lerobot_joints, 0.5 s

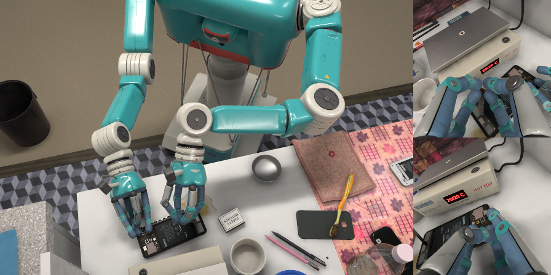R joints 78 -7 13 50 27 -49 129, 767 57 784, 68 63 -37, -3 -47 -88, 0, tips 0 14 112, 18 0 131, 0 18 130, -18 0 131. L joints 97 36 -63 78 -147 84 13, 729 150 850, 81 20 -56, 47 -78 40, 8, tips 0 11 121, 9 0 120, 0 -11 121, -12 0 122. Torso joints 187. Camera 914 276 1579, -46 -18 -87, -38 93 1
{"right_j1.pos": 77.6, "right_j2.pos": -6.7, "right_j3.pos": 12.7, "right_j4.pos": 50.4, "right_j5.pos": 27.1, "right_j6.pos": -49.0, "right_j7.pos": 128.6, "right_grip.pos": 0, "right_thumb_x.pos": 0.0, "right_thumb_y.pos": 13.9, "right_thumb_z.pos": 112.1, "right_index_x.pos": 18.2, "right_index_y.pos": 0.0, "right_index_z.pos": 130.8, "right_middle_x.pos": 0.0, "right_middle_y.pos": 17.5, "right_middle_z.pos": 130.0, "right_ring_x.pos": -18.2, "right_ring_y.pos": 0.0, "right_ring_z.pos": 130.8, "left_j1.pos": 96.7, "left_j2.pos": 36.0, "left_j3.pos": -62.6, "left_j4.pos": 78.3, "left_j5.pos": -146.5, "left_j6.pos": 84.2, "left_j7.pos": 13.0, "left_grip.pos": 6, "left_thumb_x.pos": 0.0, "left_thumb_y.pos": 10.8, "left_thumb_z.pos": 120.8, "left_index_x.pos": 9.2, "left_index_y.pos": 0.0, "left_index_z.pos": 120.3, "left_middle_x.pos": 0.0, "left_middle_y.pos": -10.5, "left_middle_z.pos": 120.9, "left_ring_x.pos": -12.2, "left_ring_y.pos": 0.0, "left_ring_z.pos": 121.7, "t1.pos": 187.5}

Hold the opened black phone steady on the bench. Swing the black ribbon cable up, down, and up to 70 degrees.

{"right_j1.pos": 77.6, "right_j2.pos": -6.7, "right_j3.pos": 12.8, "right_j4.pos": 49.9, "right_j5.pos": 27.1, "right_j6.pos": -48.9, "right_j7.pos": 128.5, "right_grip.pos": 0, "right_thumb_x.pos": 0.0, "right_thumb_y.pos": 17.8, "right_thumb_z.pos": 107.5, "right_index_x.pos": 18.1, "right_index_y.pos": 0.0, "right_index_z.pos": 130.8, "right_middle_x.pos": 0.0, "right_middle_y.pos": 25.5, "right_middle_z.pos": 131.7, "right_ring_x.pos": -18.1, "right_ring_y.pos": 0.0, "right_ring_z.pos": 130.8, "left_j1.pos": 95.1, "left_j2.pos": 38.0, "left_j3.pos": -61.3, "left_j4.pos": 83.2, "left_j5.pos": -148.6, "left_j6.pos": 86.1, "left_j7.pos": 19.5, "left_grip.pos": 5, "left_thumb_x.pos": 0.0, "left_thumb_y.pos": 10.7, "left_thumb_z.pos": 120.8, "left_index_x.pos": 8.8, "left_index_y.pos": 0.0, "left_index_z.pos": 119.8, "left_middle_x.pos": 0.0, "left_middle_y.pos": -8.9, "left_middle_z.pos": 120.2, "left_ring_x.pos": -7.4, "left_ring_y.pos": 0.0, "left_ring_z.pos": 119.5, "t1.pos": 187.2}
